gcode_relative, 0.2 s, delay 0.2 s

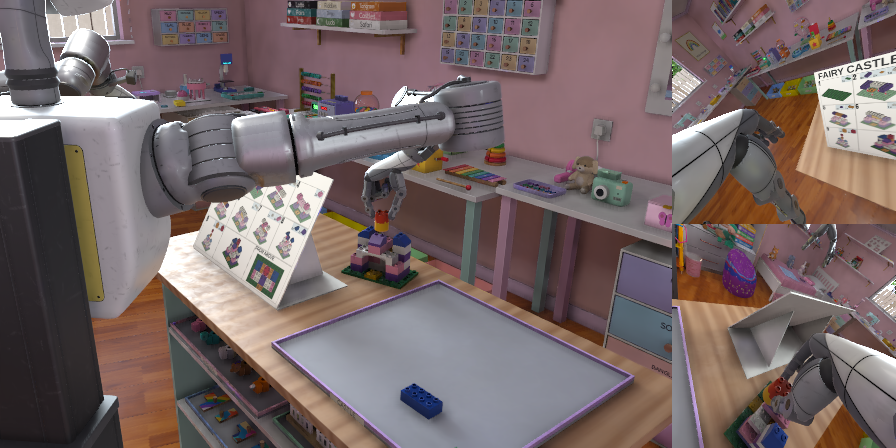R 552 -463 173, -2 0 -100, 19 98 0, 13, tips 15 31 133, 16 71 135, 7 48 68, -11 47 60. L 552 107 315, 0 0 -100, -100 0 0, 104, tips 9 10 133, 25 -112 135, 6 -113 135, -11 -113 131. Base. Camera -726 -490 634, 93 10 -36, 10 -99 0

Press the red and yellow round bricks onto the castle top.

T1 G91 G1 X18.0 Y-1.2 Z-7.7 A0.0 B-0.1 C-3.9 S0.3
